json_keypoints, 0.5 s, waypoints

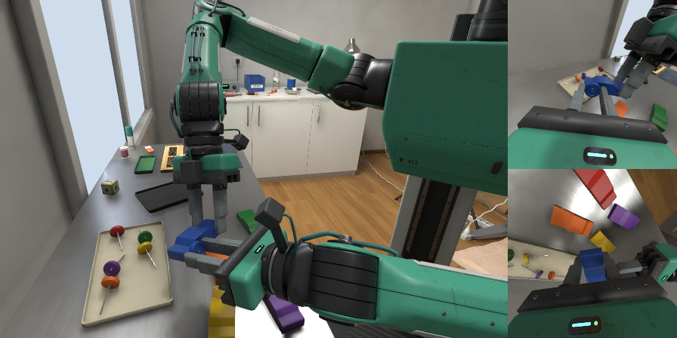R 553 -340 943, 27 26 -93, -8 97 25, 40. L 614 -301 944, 6 -97 -23, -100 -6 0, 29. Camera 862 -51 1238, -77 -49 -41, -55 84 2
{"right": {"points": [521.3, -370.9, 1054.1, 555.4, -369.0, 935.3, 550.8, -311.1, 950.0]}, "left": {"points": [607.4, -184.6, 971.7, 590.0, -302.7, 944.0, 638.6, -299.7, 943.8]}}

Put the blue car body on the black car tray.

{"right": {"points": [521.1, -369.9, 1055.2, 554.8, -362.8, 937.6, 550.6, -314.7, 949.9]}, "left": {"points": [607.3, -189.1, 971.6, 583.1, -307.7, 944.0, 646.6, -303.5, 943.8]}}
